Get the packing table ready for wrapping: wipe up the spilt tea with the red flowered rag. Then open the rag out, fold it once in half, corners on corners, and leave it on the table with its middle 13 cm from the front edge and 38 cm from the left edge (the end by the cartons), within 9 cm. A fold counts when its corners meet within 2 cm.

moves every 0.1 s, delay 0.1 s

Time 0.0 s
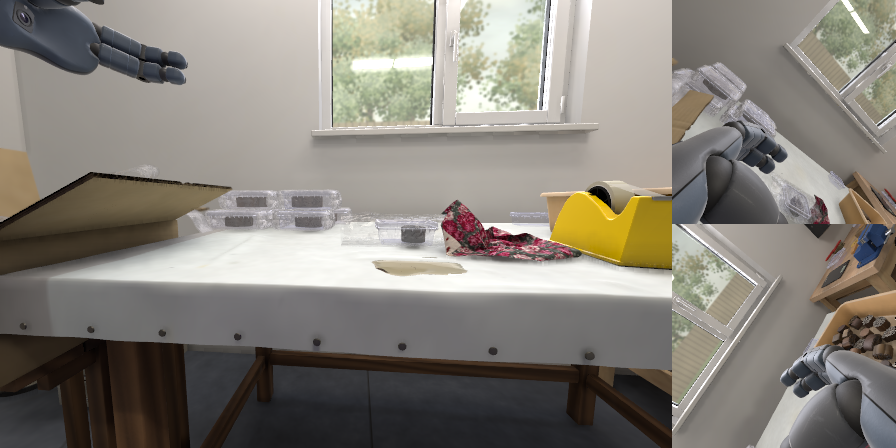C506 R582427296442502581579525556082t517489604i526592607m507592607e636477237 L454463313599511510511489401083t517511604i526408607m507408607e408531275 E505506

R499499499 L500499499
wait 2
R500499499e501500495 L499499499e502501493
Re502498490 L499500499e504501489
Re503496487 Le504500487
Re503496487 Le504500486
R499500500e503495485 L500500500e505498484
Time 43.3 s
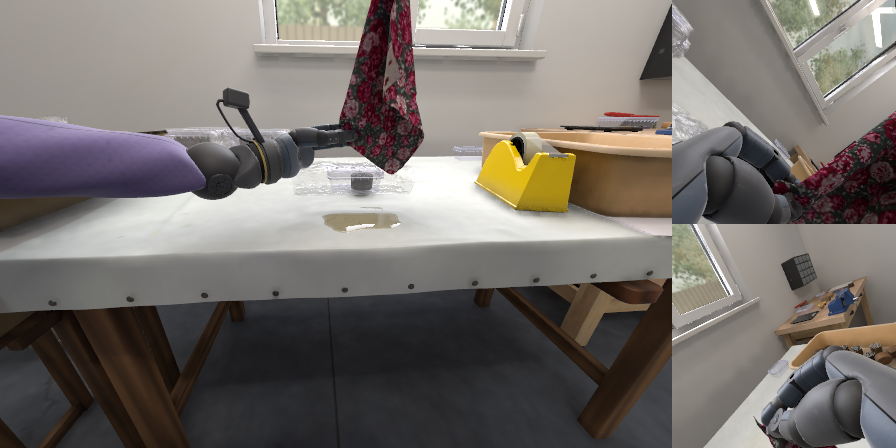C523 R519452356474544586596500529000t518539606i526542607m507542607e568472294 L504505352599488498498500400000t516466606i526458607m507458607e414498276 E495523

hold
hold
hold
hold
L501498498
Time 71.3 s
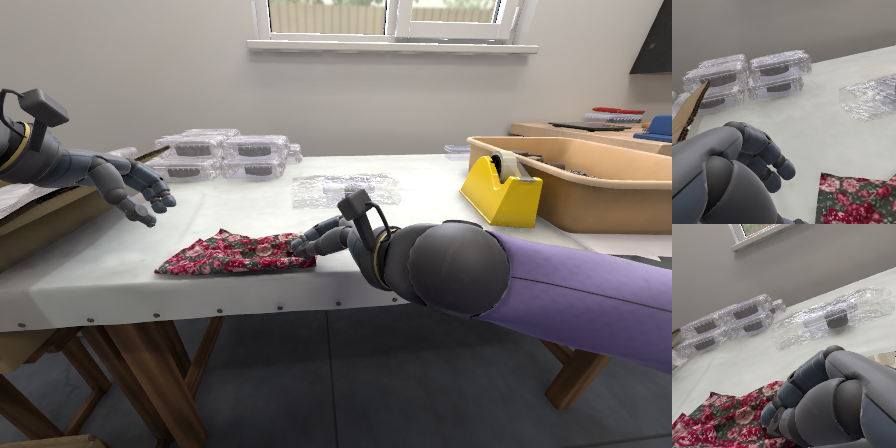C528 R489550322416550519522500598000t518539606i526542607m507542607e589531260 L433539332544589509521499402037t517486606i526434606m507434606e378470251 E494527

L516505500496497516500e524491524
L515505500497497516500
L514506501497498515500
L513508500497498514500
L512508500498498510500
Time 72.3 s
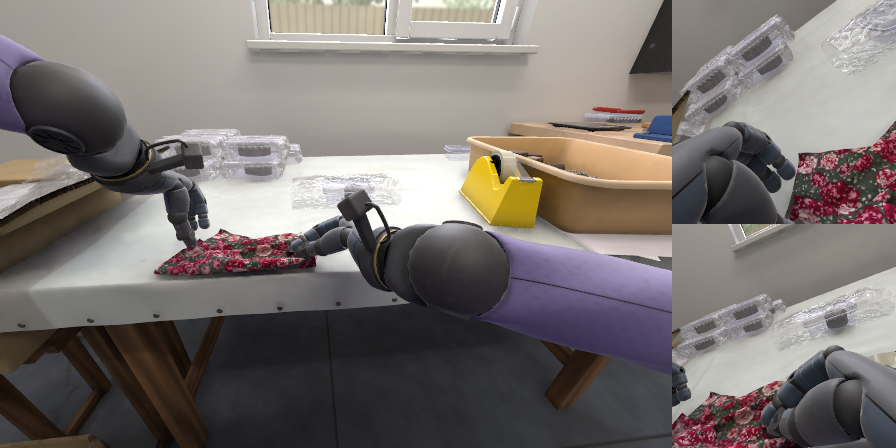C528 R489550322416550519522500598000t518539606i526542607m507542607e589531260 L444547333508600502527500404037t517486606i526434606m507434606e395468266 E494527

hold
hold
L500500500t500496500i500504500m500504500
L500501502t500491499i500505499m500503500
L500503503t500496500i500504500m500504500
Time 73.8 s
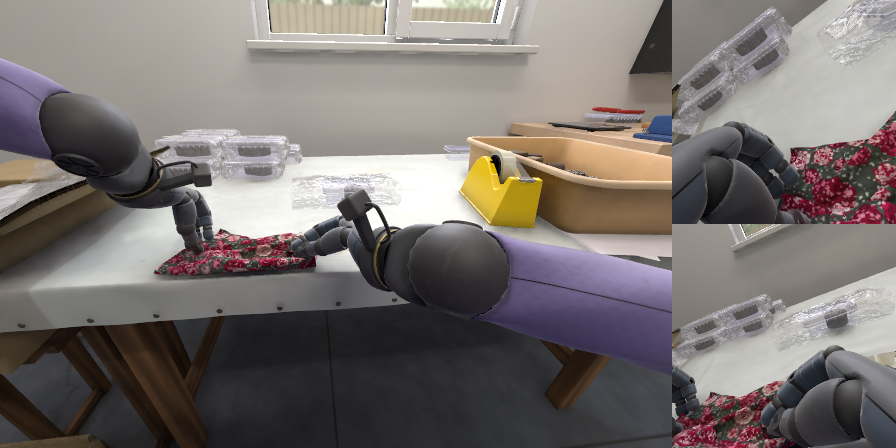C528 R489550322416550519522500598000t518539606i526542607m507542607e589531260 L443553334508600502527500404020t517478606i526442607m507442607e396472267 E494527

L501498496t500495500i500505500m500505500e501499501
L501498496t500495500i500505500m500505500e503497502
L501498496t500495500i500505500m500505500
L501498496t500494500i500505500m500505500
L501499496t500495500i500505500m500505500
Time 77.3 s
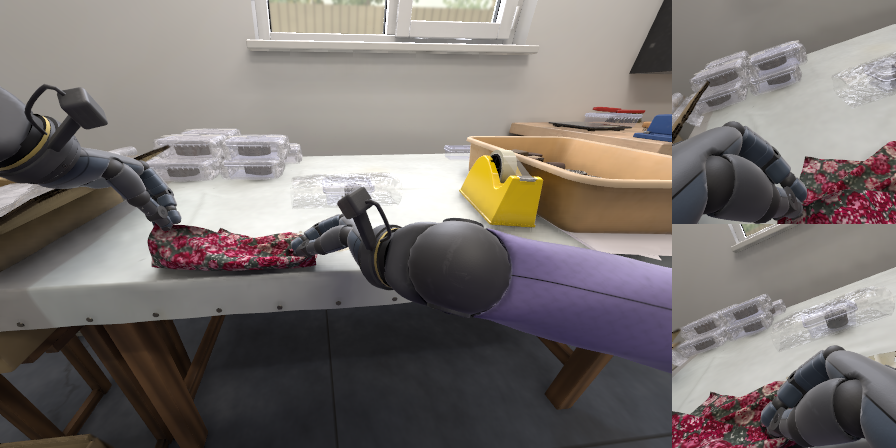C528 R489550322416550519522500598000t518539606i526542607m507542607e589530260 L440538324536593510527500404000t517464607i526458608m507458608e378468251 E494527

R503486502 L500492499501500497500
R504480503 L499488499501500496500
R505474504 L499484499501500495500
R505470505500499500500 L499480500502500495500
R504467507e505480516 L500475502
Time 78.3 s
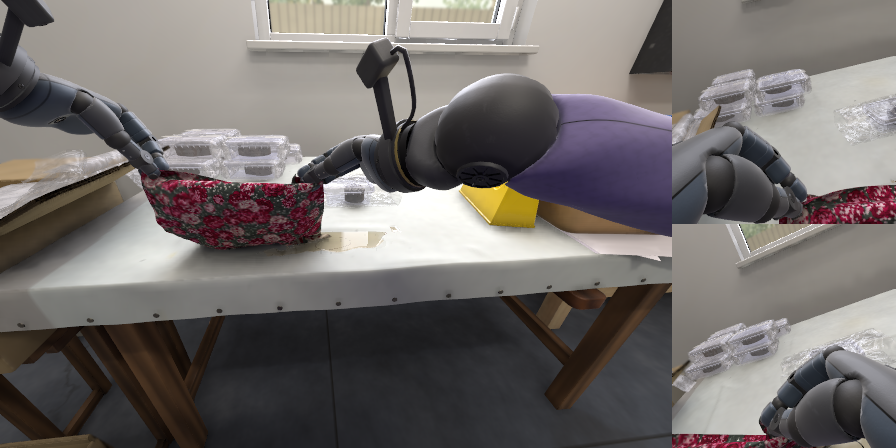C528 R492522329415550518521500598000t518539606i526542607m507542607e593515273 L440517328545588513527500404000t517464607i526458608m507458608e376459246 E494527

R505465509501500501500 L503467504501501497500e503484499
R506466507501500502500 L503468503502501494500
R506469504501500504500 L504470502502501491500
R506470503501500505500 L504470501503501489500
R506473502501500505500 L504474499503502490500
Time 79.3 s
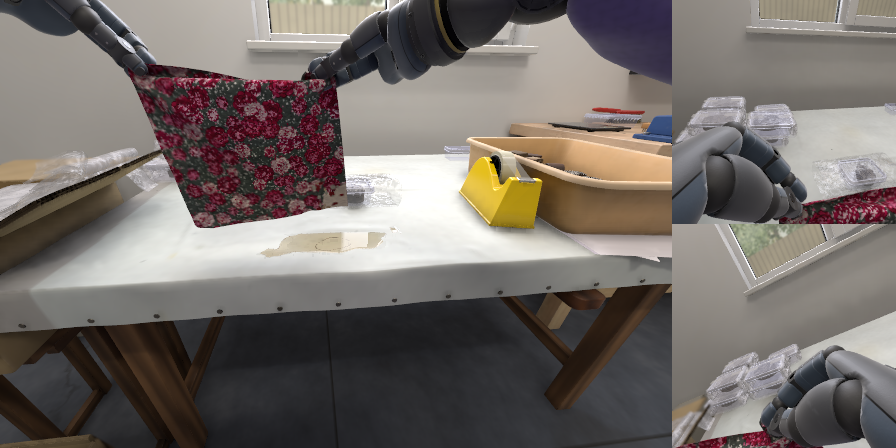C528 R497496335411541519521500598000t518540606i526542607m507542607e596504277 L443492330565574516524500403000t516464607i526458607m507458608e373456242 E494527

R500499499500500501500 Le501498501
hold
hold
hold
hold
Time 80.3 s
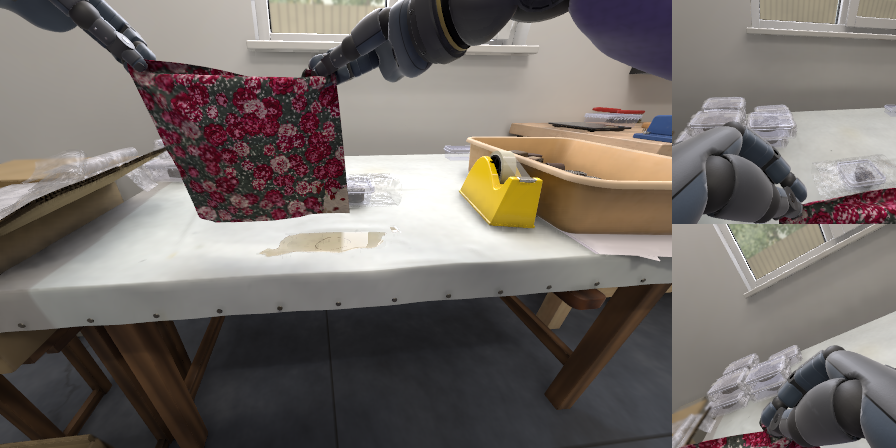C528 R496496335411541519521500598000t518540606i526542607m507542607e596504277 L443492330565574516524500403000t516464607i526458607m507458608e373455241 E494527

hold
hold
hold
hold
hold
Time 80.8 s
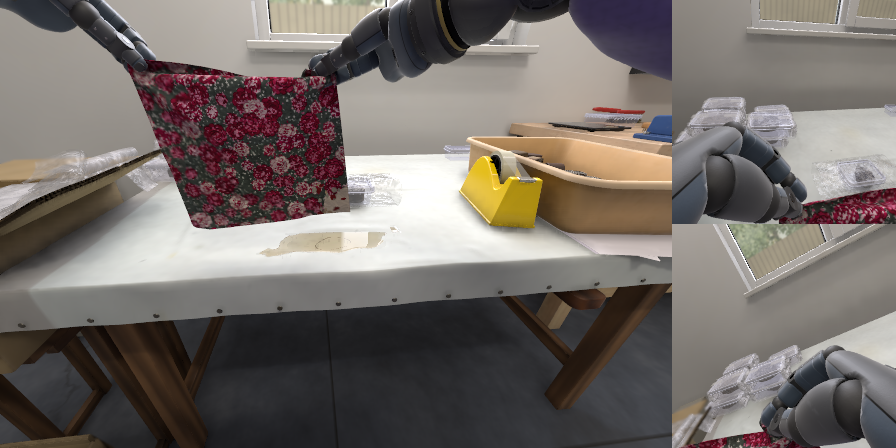C528 R496496335411541519521500598000t518540606i526542607m507542607e596504277 L443492330565574516524500403000t516464607i526458607m507458608e373455241 E494527

hold
hold
hold
hold
hold
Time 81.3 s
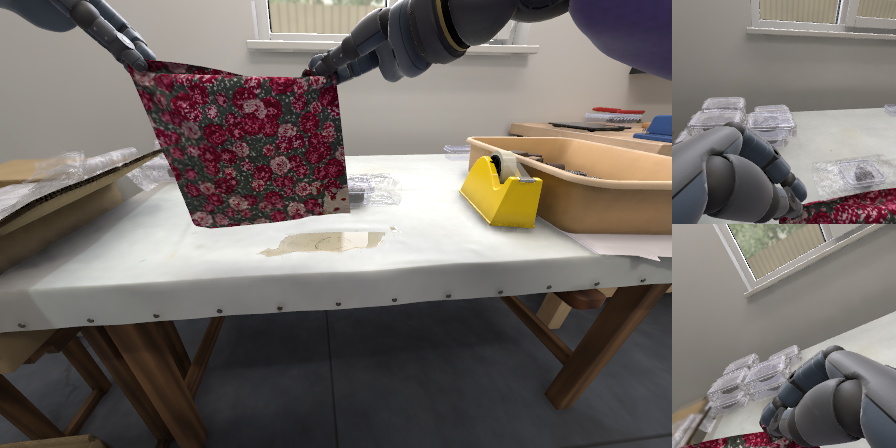C528 R496496335411541519521500598000t518540606i526542607m507542607e596504277 L443492330565574516524500403000t516464607i526458607m507458608e373455241 E494527

hold
hold
hold
hold
hold
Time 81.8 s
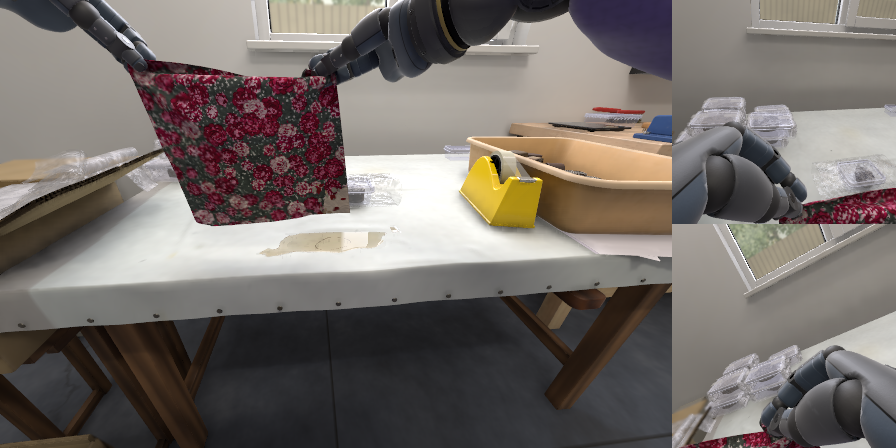C528 R496496335411541519521500598000t518540606i526542607m507542607e596504277 L443492330565574516524500403000t516464607i526458607m507458608e373455241 E494527

hold
hold
hold
R504499497 L503499496
R507500494500501499500 L507500494500501499500
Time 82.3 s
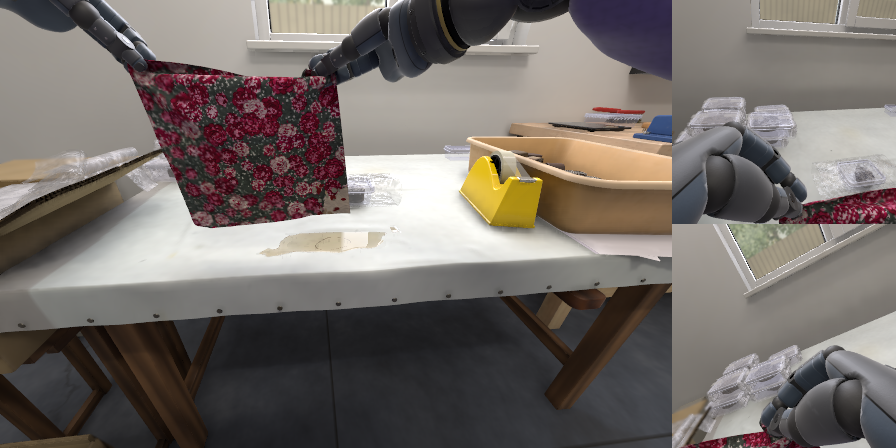C528 R497496335411541519521500598000t518540606i526542607m507542607e597504277 L444492330565574516524500403000t516464607i526458607m507458608e373455241 E494527

R513501489500502499500 L513502490
R517502485500503499500 L518504486500501499500
R522503482500503498500 L522504482501501499500
R525504480499503498500 L525504480501502498500e504500505
R526504480499503498500 L526505479500502498500
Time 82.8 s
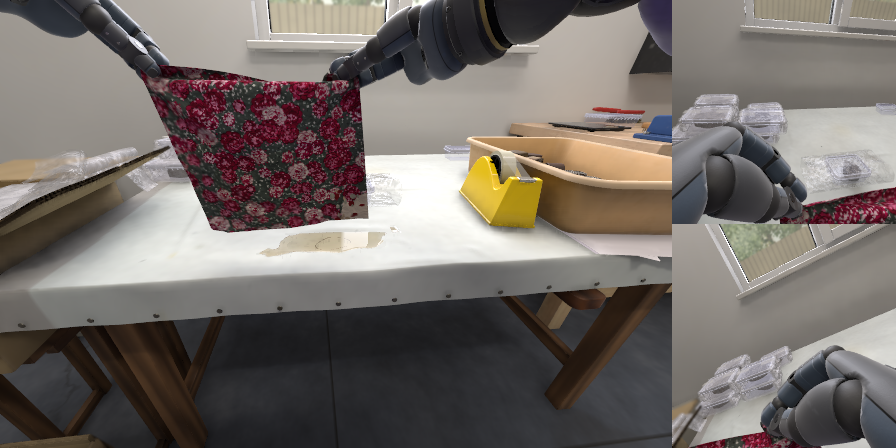C528 R505497328413543523526500597000t518540606i526542607m507542607e606505271 L452494323567573515522500402000t516464607i526458607m507458608e374455242 E494527

R526504480500504498500e524496484 L526505479500502498500
R525505480500504498500 L525506480
R523507481499503498500 L523507481500501499500
R519509485499502499500 L519510485500502499500
R513513488500502499500 L514514489
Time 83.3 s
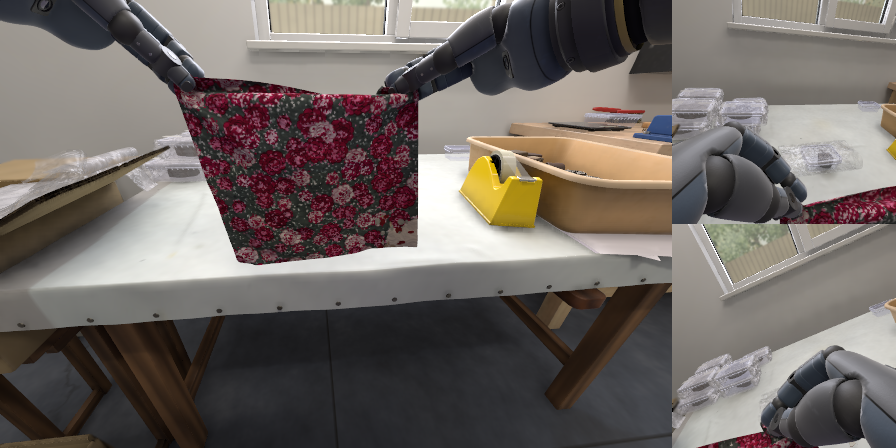C528 R519501318416546528532500595000t518540606i526542607m507542607e617504261 L465497313569571513519500402000t516464607i526458607m507458608e376458246 E494527

R507517492 L507519492
R503520496 L503521495501500499500
R501521500 L500522499e502514505
R499521503 L499521502
R498518509 L499518508
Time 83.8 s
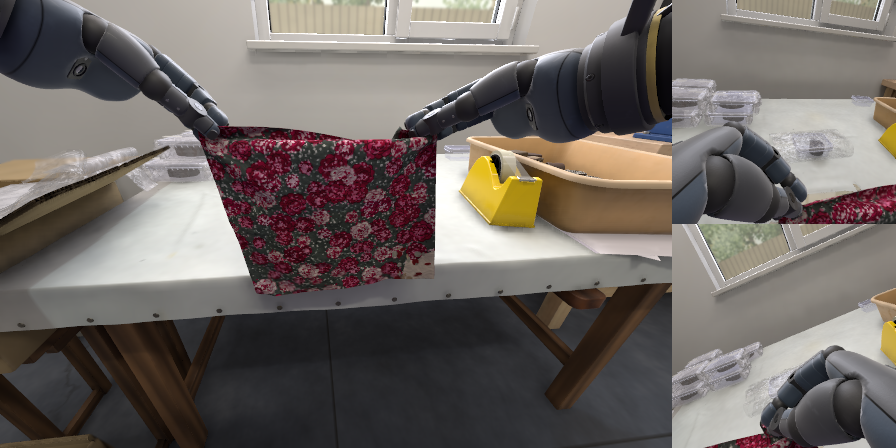C528 R522512316417547530533500594000t518540606i526542607m507542607e619509256 L468509311570571513519500402000t516464607i526458607m507458608e376466249 E494527

R498515515e495504503 L499516515
R498511522 L498513523
R497509527 L497511527
R497509529 L497511528
R497510529 L497512528
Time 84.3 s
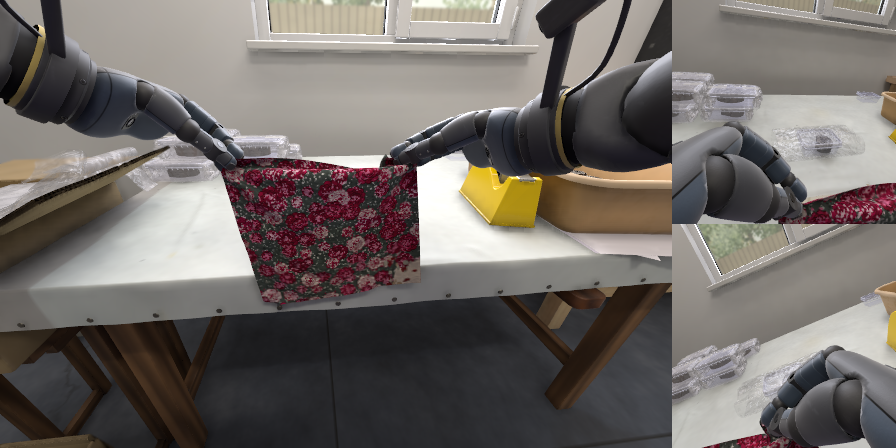C528 R520520327417547529533500594000t518540606i526542607m507542607e615511259 L467517322570570513518500402000t516464607i526458607m507458608e380470254 E494527

R497511527 L497513527e515501515
R497513526 L497515526500500500500e516502515
R497516525 L497517525
R497518523 L498520523
R497519523e485504510 L498521522
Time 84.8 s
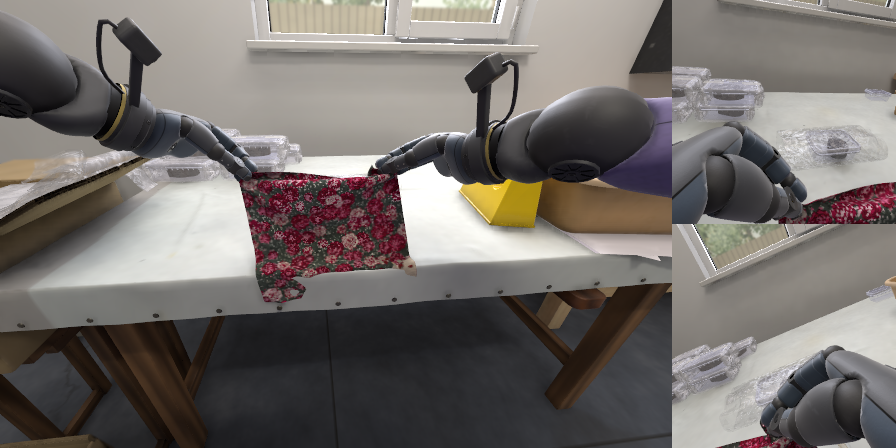C528 R519528342417547529533500594000t518540606i526542607m507542607e608514263 L465526337570570513518500402000t516464607i526458607m507458608e388473261 E494527

R498520523499501500500 L498521521500499500500
R498519521498504500500 L498520520499497500500
R497518518497507499500 L498520519498495501500
R498518516495510499500 L498520516497492501500
R498518515494513499500 L499519514496490501500
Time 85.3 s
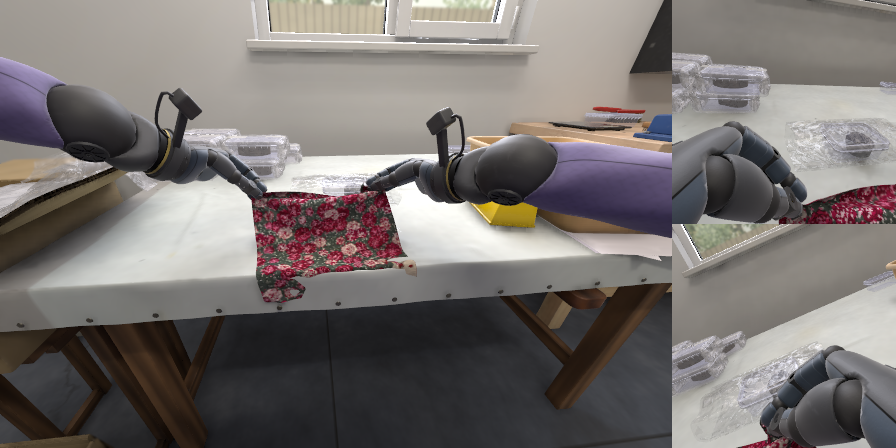C528 R518539354419549533539503592000t518540606i526542607m507542607e598518267 L464538349568571515523497403000t516464607i526458607m507458608e397479267 E494527

R498517514493515498500 L499519514496489501500
R498516513493515498500e473506508 L499518513496488500500e520511509
R498515511493514499500 L499516511496489500500e520509509
R498512510494512499500 L499512510496491501500e518508507
R498507508496508499500 L499508507497494501500e515506506
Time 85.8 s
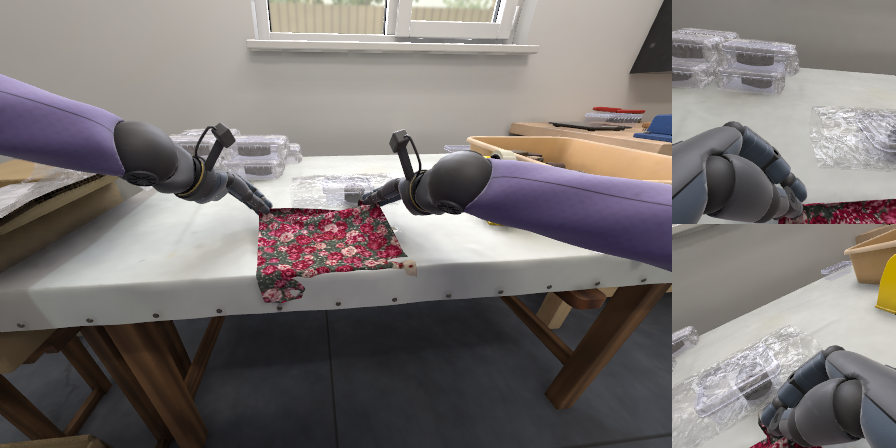C528 R517549362431556546562513578000t518540606i526542607m507542607e585522270 L464549357564573522542490410000t517464607i526458607m507458607e406485271 E494527

R499503505498504499500 L500504505499496500500
R499501503 L499501503
R499500503500501500500 L500500503
R500499503 L500499502
L500499501
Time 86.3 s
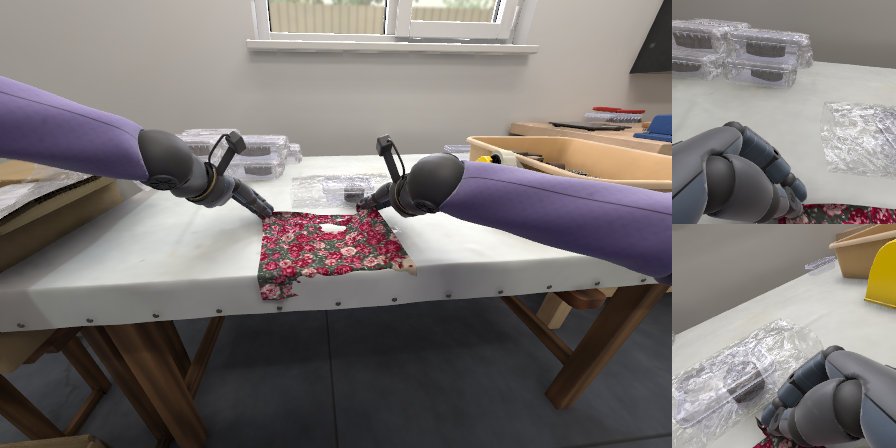C528 R516551365434558549567514573000t518540606i526542607m507542607e582522272 L463551360563574524547488412000t517464607i526458607m507458607e409486272 E494527

R500498501 L499498500
L500498500
L500498499
hold
hold
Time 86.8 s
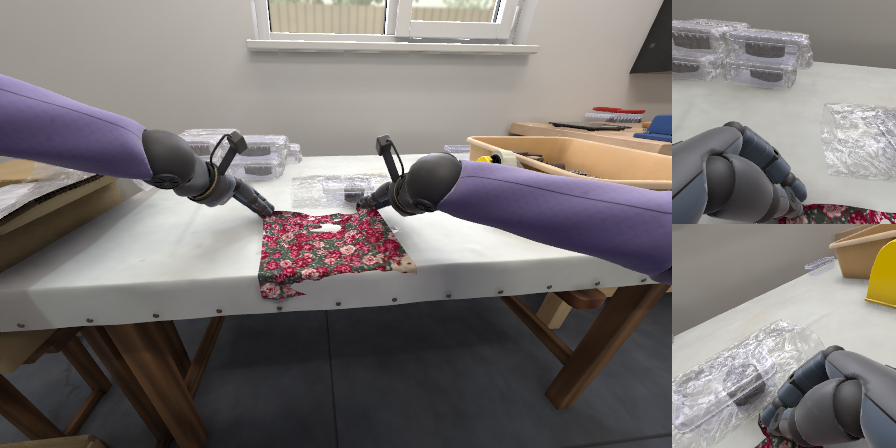C528 R517551366434558549567514573000t518540606i526542607m507542607e581521272 L463551361563574524547488412000t517464607i526458607m507458607e409486272 E494527

hold
hold
hold
hold
L499499498
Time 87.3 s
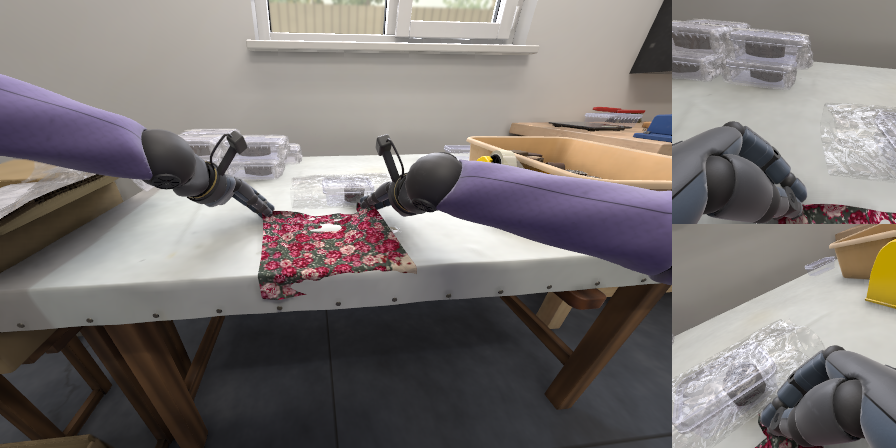C528 R517551366434558549567514573000t518540606i526542607m507542607e581521272 L463551361563574524547488412000t517464607i526458607m507458607e409486272 E494527

hold
hold
hold
hold
R500496497 L500495496
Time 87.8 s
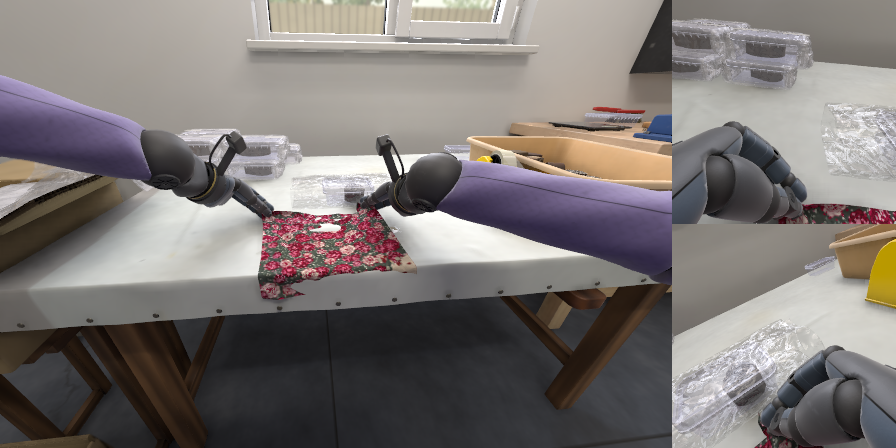C528 R517551366434558549567514573000t518540606i526542607m507542607e581521272 L463551361563574524547488412000t517464607i526458607m507458607e409486272 E494527

R500492495 L501491494
R501486491 L501485491
R502482488 L501481488
R502477485 L501476485e488484497
R502474483 L502472483
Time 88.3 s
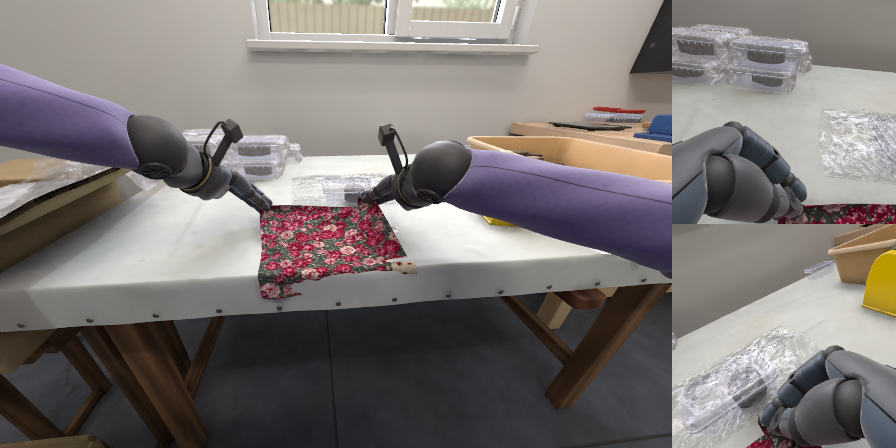C528 R517545362434558549567514573000t518540606i526542607m507542607e585521271 L463545357563574524547488412000t517464607i526458607m507458607e403481270 E494527

R503473481e513493500 L502471480
R502472479e513492500 L502470479
R503471478 L502470478
R503471477501499500500 L503470477
R502472477502497500500 L503470477500502500500
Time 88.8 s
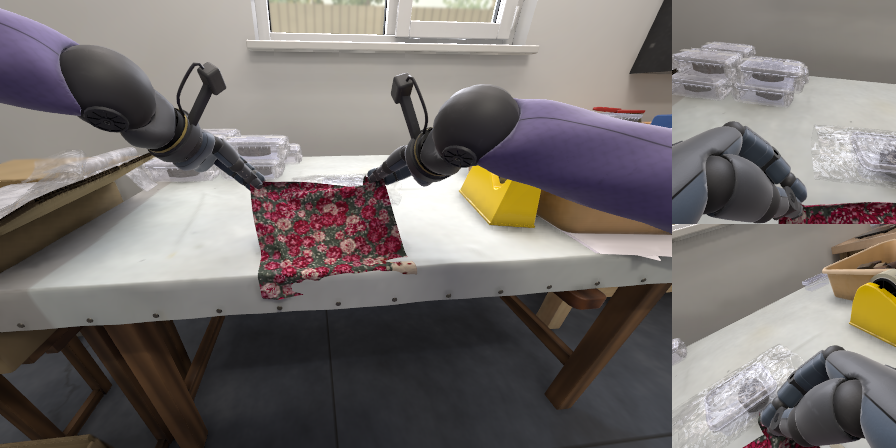C528 R518531351434557549567514573000t518540606i526542607m507542607e593518270 L464529346563574524547489412000t517464607i526458607m507458607e394472266 E494527

R503472478503495500500 L502469478502504500500e487483490
R503473478505491501500 L502471478504507500500e487483489
R503473479508488501500 L502472479505510500500
R503474480509487501500e524488492 L502472481505511500500
R502474482508487502500 L502471482505511500500
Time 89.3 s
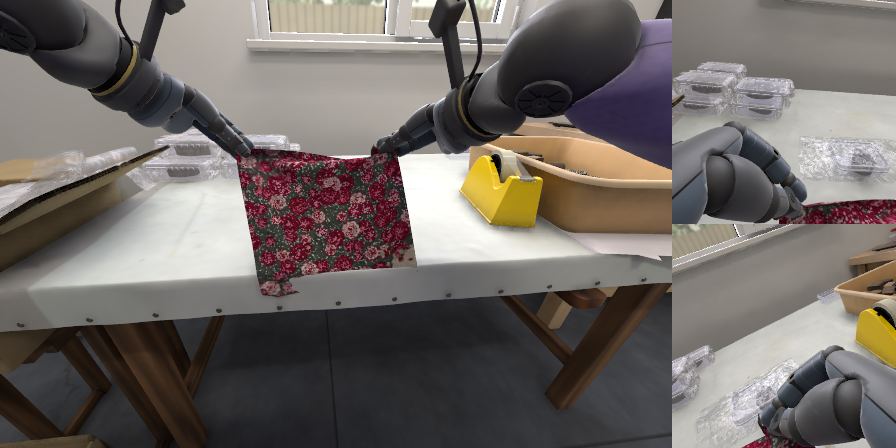C528 R519516340427552544555507584000t518540606i526542607m507542607e604514267 L466514335565573521536494407000t517464607i526458607m507458607e386463259 E494527

R502472487507489502500 L501471486504509501500
R502471492505492501500 L500470492503507500500
R501472498503496500500 L500471499502504500500
R499475504501498500500 L500475504e504484499
R498481509 L500481509e507485502
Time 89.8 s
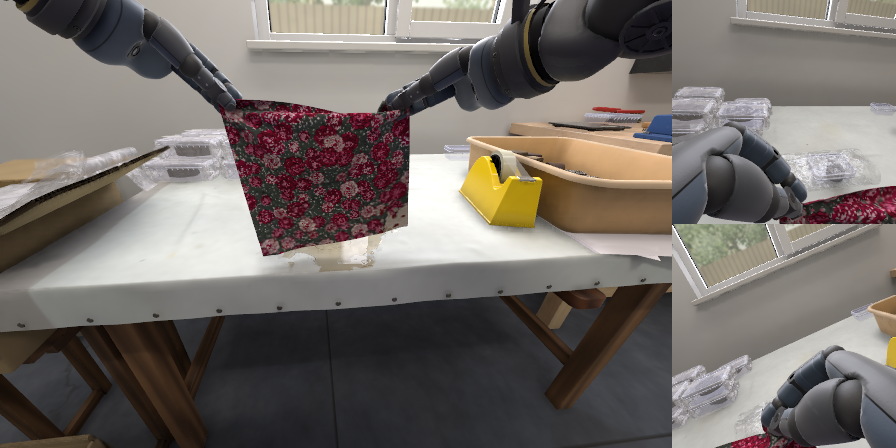C528 R519502336420547537542500591000t518540606i526542607m507542607e608507268 L466499331567572517524500403000t516464607i526458607m507458607e384455255 E494527

R499487512 L499487512
R499492514 L498492514
R498495515 L498495515
R498496515e493495508 L498496515
R498496515e493494507 L499496515
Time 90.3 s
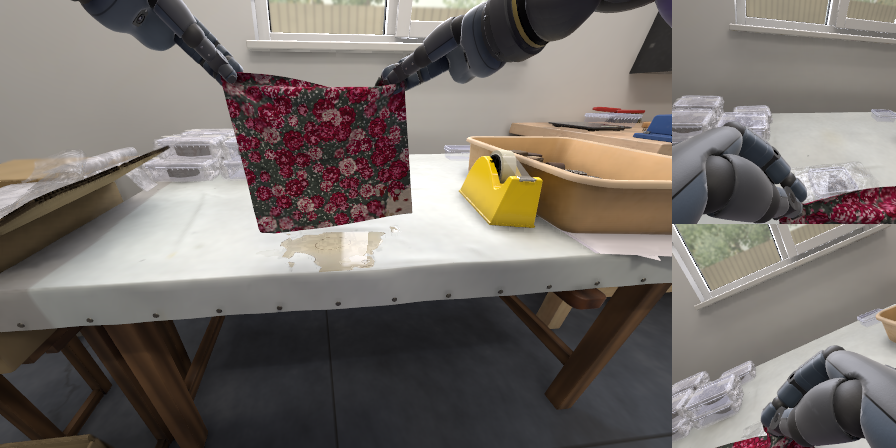C528 R519497343420547536541500591000t518540606i526542607m507542607e605504272 L465494339567572516524500403000t516464607i526458607m507458607e388452257 E494527

R499496514e493496506 L499496514
R499496511 L499497511
R499498508 L499498507
R499497505 L499497504
L500498501
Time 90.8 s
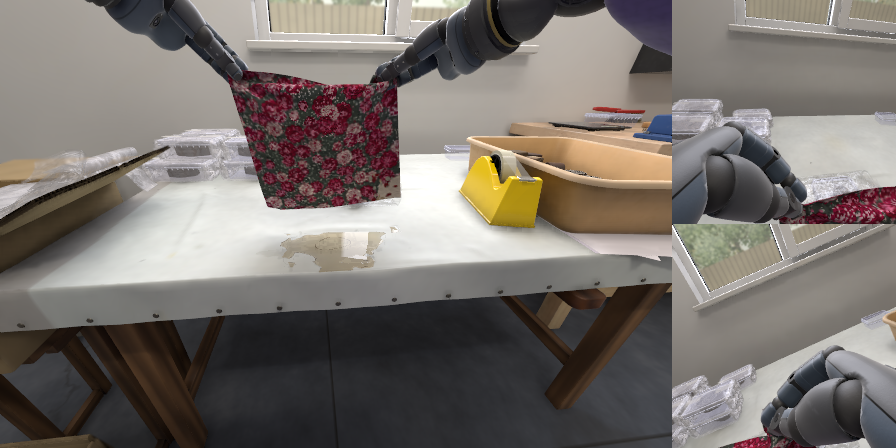C528 R518496350420547536541500591000t518540606i526542607m507542607e602503274 L464493345567572516524500403000t516464607i526458607m507458607e391452259 E494527

hold
hold
hold
hold
R500499499
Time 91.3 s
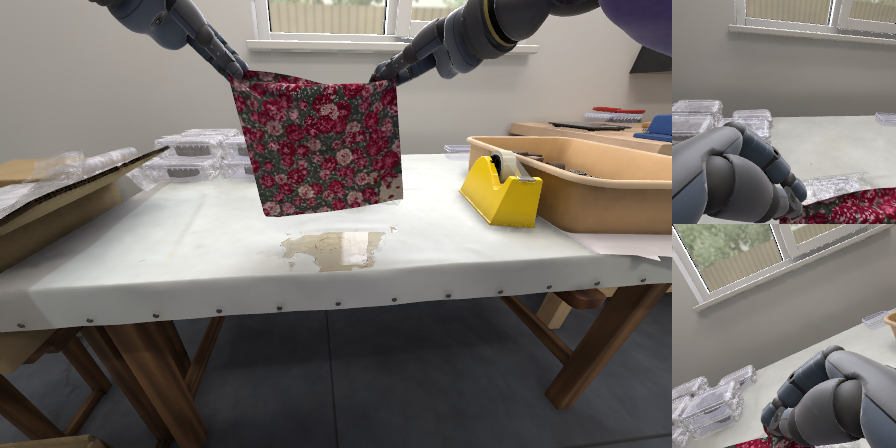C528 R518496350420547536541500591000t518540606i526542607m507542607e602503274 L464493346567572516524500403000t516464607i526458607m507458607e391452259 E494527

hold
hold
hold
hold
hold
